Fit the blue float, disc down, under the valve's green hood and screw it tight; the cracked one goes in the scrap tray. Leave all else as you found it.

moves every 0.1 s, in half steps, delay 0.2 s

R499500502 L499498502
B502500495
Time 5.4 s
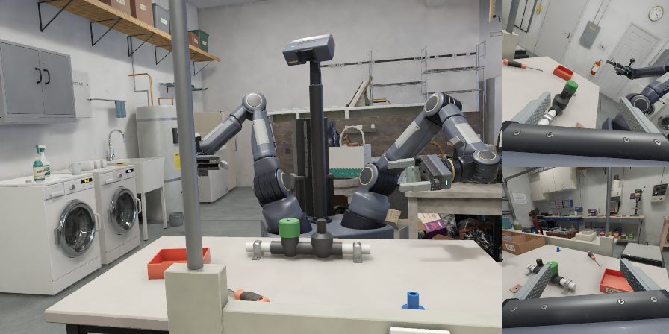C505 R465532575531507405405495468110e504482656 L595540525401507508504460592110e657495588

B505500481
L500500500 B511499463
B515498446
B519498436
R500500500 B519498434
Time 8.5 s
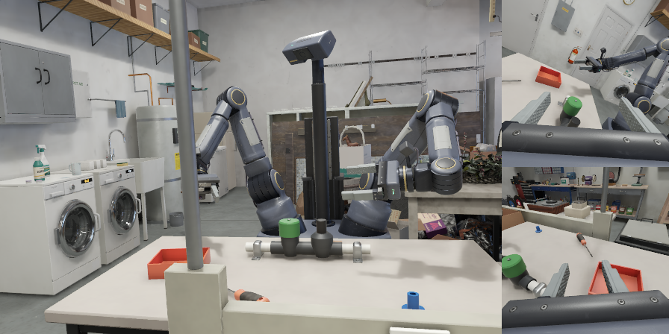C505 R467553529528533410405494468052e481478625 L558540509407507537531460586110e636495550

R530530397510488502500
R529528399510488502500
R526528400512488503500
R529528399512488503500
R528530396512488503500
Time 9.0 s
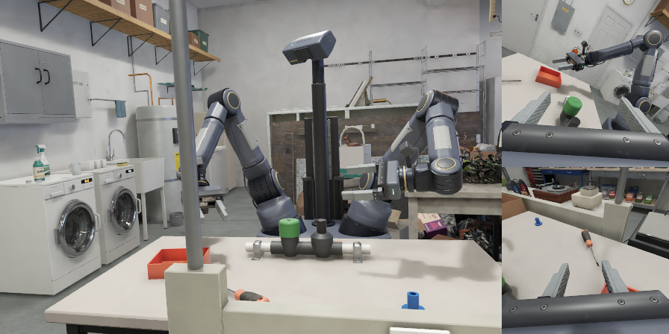C505 R475561503537543418410495457052e478482600 L558540509407507537531460586110e636495550

R528528401510488502500
R529528399510488502500e522548400
R527528402510488502500
R526526411510490502500
R517520429507492503500
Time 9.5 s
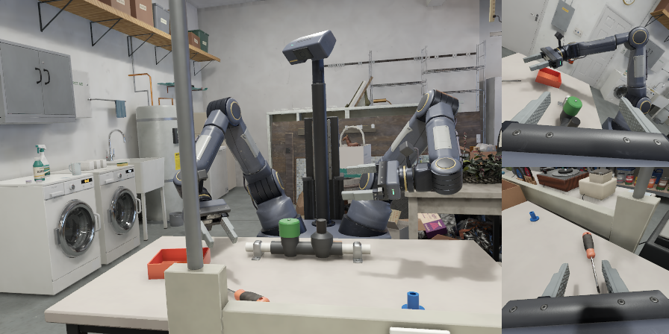C505 R482569476545552427415499447052e481494575 L558540509407507537531460586110e636495550

R512510459
R504502486502498501500
R500498500500500500500
hold
R500502500
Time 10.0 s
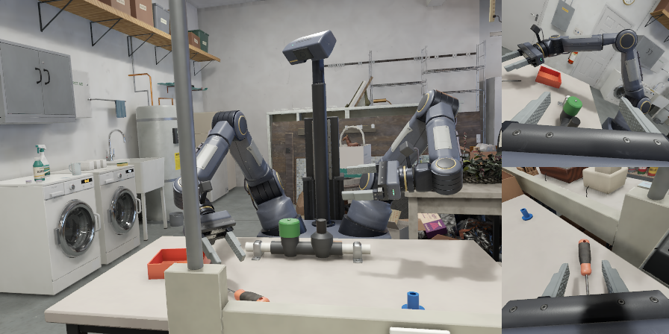C505 R486573464548556433418500442052e484500566 L558540509407507537531460586110e636495550

R505516494
R513534486
R518548480
R521552479
R517546482498498499500
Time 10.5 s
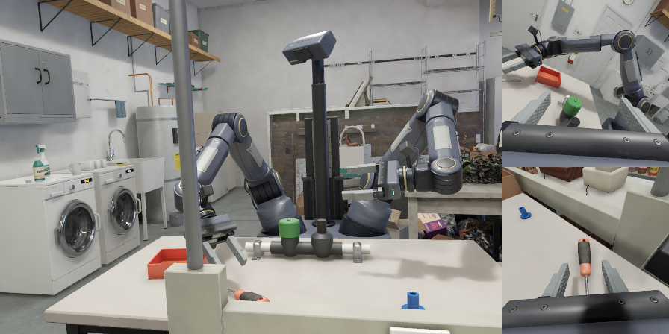C505 R488578461548556432418500442052e484504563 L558540509407507537531460586110e636495550

R514540484
R507534490
R508526493
R506516496
hold
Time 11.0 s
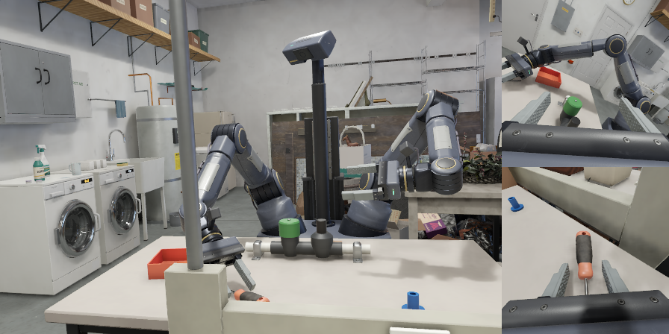C505 R491589457549555432419500441052e483511557 L558540509407507537531460586110e636495550

hold
R499498502500500500466
hold
hold
hold
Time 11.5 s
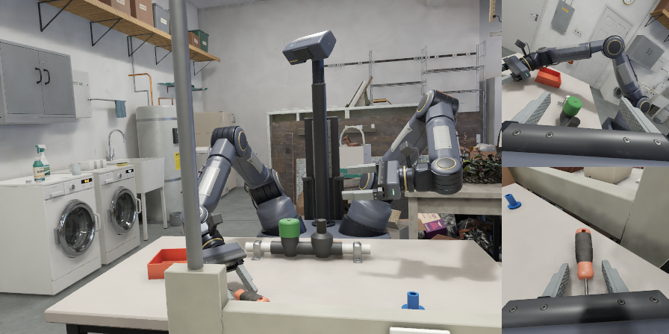C505 R492590456549555432419500441042e483512557 L558540509407507537531460586110e636495550

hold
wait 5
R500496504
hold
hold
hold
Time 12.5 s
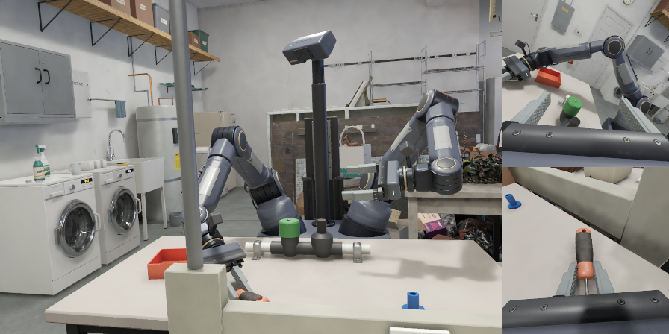C505 R492590457549555432419500442026e483511557 L558540509407507537531460586110e636495550

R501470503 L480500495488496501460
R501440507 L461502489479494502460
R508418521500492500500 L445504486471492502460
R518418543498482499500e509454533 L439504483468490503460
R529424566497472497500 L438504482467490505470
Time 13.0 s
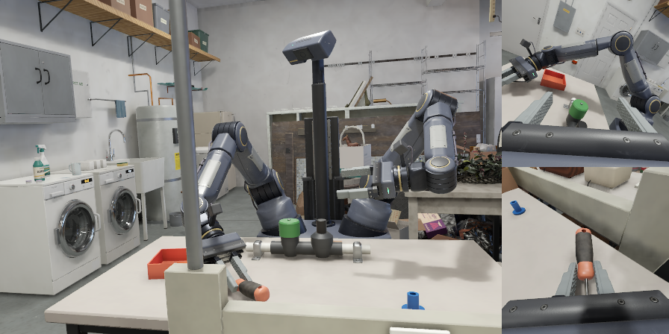C505 R492581458550555433420500440027e484506561 L552540506406510533529471591089e634495550

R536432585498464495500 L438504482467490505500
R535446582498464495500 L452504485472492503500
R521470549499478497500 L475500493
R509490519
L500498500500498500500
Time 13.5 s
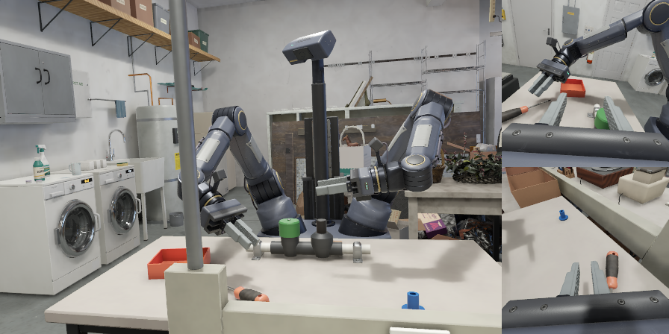C505 R499565475566552446437500422018e483496571 L539541502404514523523495597059e631495548

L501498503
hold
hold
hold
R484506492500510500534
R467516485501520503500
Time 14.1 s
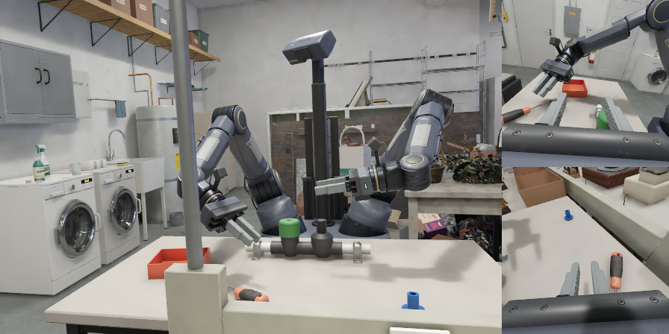C505 R499566475566552447437501422018e483496571 L539541502404514523522495597059e631495548

R454524476503526503500
R450524475503528503500
R452522476503528503500
R460518482501524503500
R478510490499514502500
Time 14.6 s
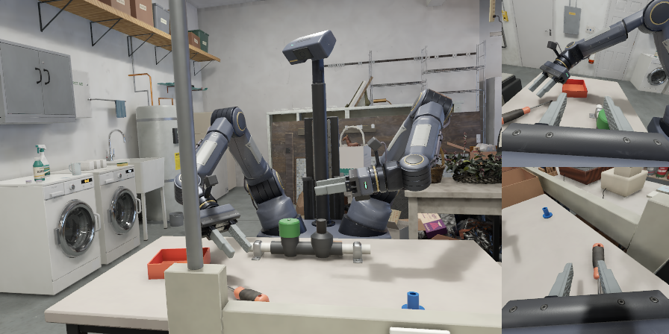C505 R489571469553555436422501437052e483498569 L539541502404515523522495597059e631495548

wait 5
R502498501
hold
hold
R508516493
R515536483
